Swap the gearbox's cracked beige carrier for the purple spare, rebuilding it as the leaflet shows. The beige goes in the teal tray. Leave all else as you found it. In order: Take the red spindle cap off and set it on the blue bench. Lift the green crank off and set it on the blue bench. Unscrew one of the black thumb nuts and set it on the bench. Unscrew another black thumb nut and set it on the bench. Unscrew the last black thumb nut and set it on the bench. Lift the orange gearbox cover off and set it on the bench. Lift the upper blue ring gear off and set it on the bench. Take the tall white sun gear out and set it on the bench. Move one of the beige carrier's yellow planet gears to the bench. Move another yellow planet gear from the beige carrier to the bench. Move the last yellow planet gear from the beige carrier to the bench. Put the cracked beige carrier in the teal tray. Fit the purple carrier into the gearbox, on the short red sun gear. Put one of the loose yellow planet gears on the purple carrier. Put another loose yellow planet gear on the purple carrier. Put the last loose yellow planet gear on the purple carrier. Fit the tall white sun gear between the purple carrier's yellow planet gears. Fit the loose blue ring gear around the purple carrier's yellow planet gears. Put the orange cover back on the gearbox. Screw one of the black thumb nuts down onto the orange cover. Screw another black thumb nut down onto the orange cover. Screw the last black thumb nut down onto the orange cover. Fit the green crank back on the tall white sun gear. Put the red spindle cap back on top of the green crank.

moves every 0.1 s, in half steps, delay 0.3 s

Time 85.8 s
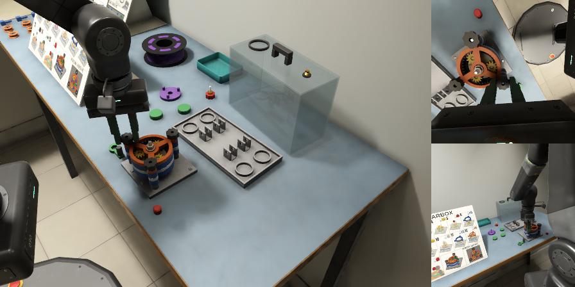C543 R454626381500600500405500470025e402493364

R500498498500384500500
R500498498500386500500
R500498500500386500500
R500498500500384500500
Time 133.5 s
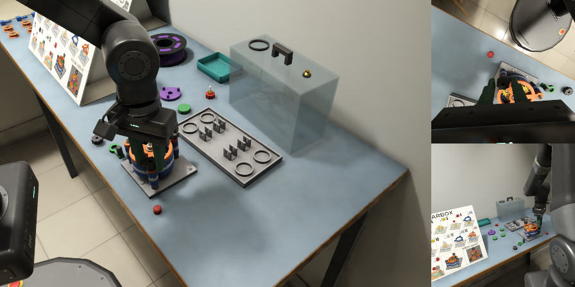C543 R469625363500600500409500542032e411495359

hold
hold
R498500500500500500500
hold
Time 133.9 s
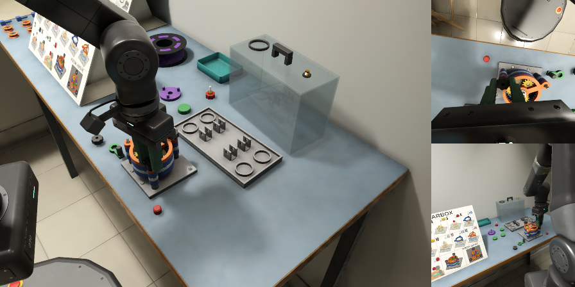C543 R469625363500600500421500561024e411495359

hold
R498500500500472500500
R498500500500440500500
R498498500500412500500
R498498500500394500500
R498498500500386500500
R498498500500386500500
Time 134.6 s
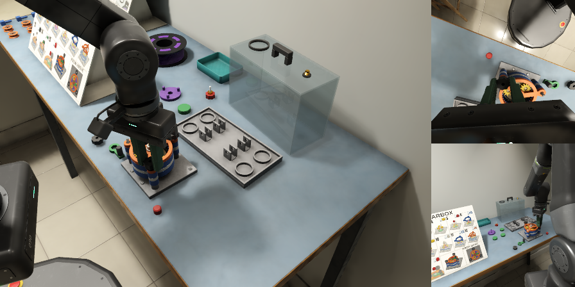C543 R469625363500600500407500536024e411495359

R498498500500386500500
R498498500500384500500
R498498500500384500500
R498498500500384500500
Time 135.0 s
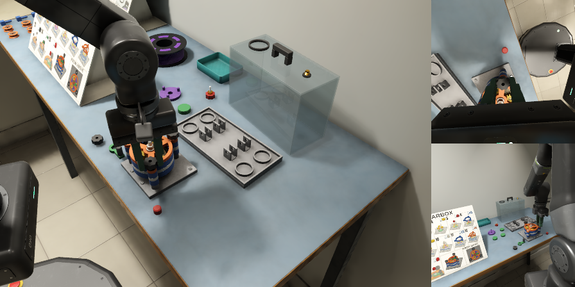C543 R469625363500600500411500455024e411495359

R498498500500386500500
R498498500500386500500
R498498500500384500500
R498498500500384500500
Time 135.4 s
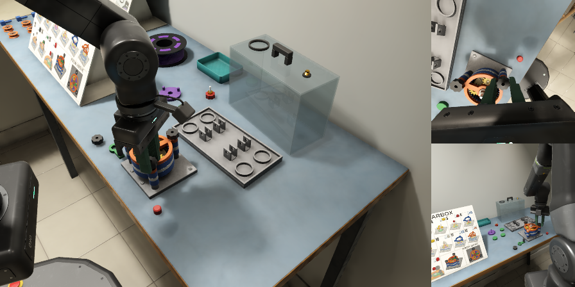C543 R469625363500600500476500403024e411495359

R498498500500384500500
R498498500500384500500
R498498500500384500500
R498498500500386500500
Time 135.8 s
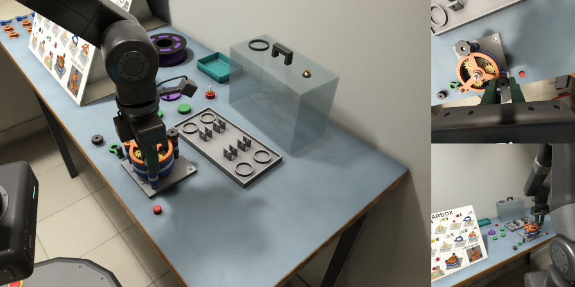C543 R469625363500600500557500418024e411495359

R498498500500386500500
R498498500500384500500
R498498500500384500500
R498498500500384500500
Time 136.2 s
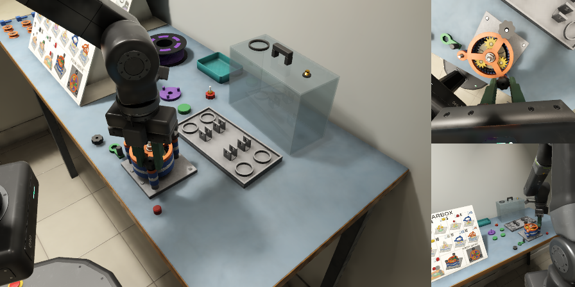C543 R469625363500600500599500489024e411495359

R498498500500384500500
R498498500500388500500
R498498500500408500500
R498500500500434500510
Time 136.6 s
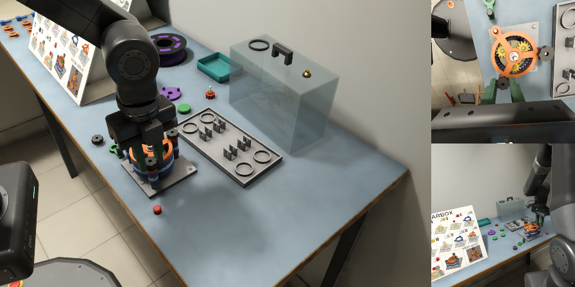C543 R469625363500600500574500568024e411495359

R498500500500464500507
hold
hold
hold
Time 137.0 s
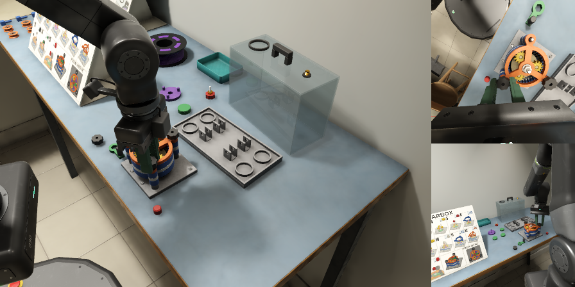C543 R469625363500600500522500598024e411495359

hold
R500498500500506500500
R500498500500528500500
R498498500500556500500
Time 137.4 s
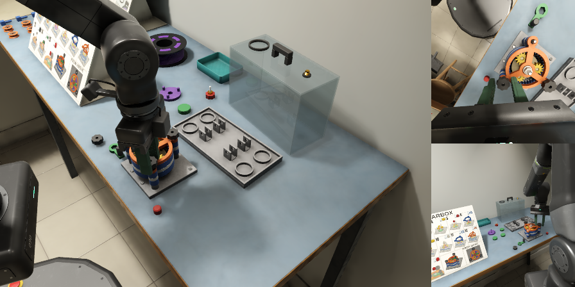C543 R469625363500600500520500598031e411495359

R498500500500586500500
R498500500500606500500
R500500500500614500500
R498498498500614500500
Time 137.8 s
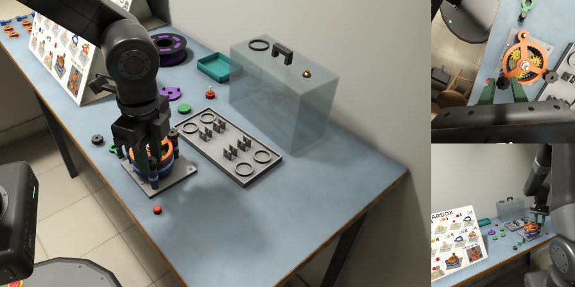C543 R469625363500600500547500588031e411495359

R498498498500614500500
R498498500500616500500
R500500502500616500500
R500500500500614500500
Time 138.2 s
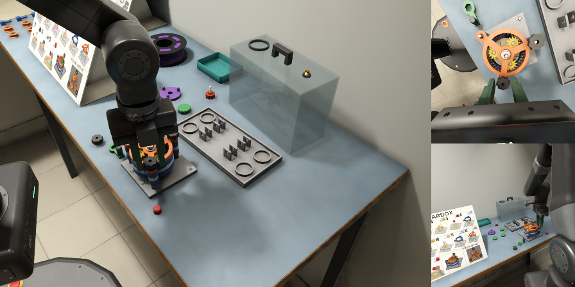C543 R469625362500600500597500524031e411495359

R498500500500614500500
R498498500500616500500
R498498500500616500500
R500500500500616500500
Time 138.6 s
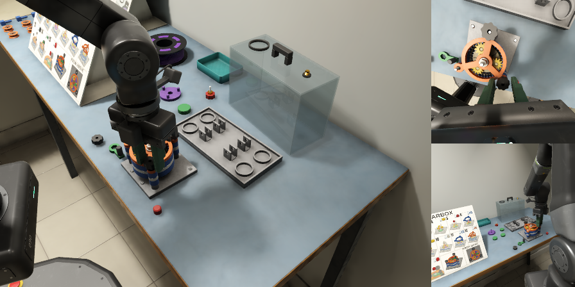C543 R469625363500600500582500443031e411495359

R498500500500614500500
R498500500500614500500
R498498500500616500500
R500498500500616500500
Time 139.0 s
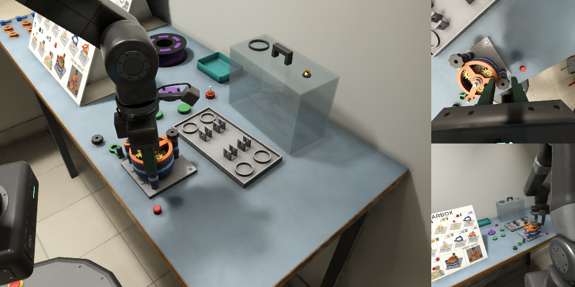C543 R469625363500600500510500401031e411495359

R500498500500616500500
R498500500500614500500
R498500500500614500500
R498500500500616500500
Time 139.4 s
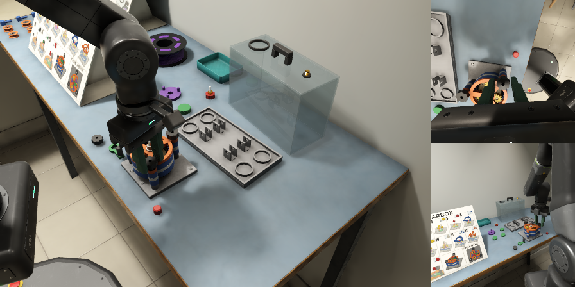C543 R469625363500600500432500427031e411495359

R500500500500616500500
R500500500500612500500
R498498500500592500500
R498498500500566500468
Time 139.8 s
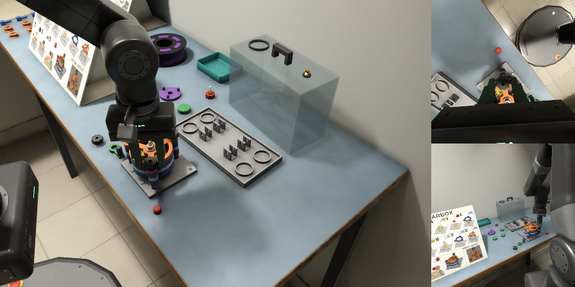C543 R469625363500600500400500504031e411495359

R498498500500536498500
hold
hold
R498500500
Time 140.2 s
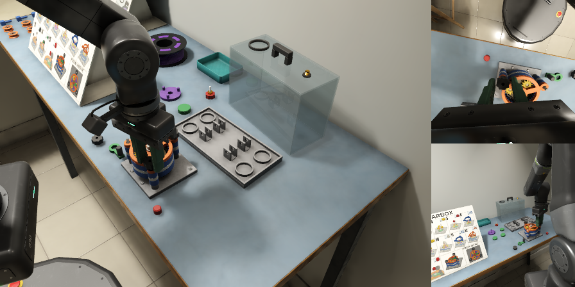C543 R469625363500600500420500560031e411495359

hold
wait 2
R498500500500470500500
R498500500500438500500
R498500500500410500500
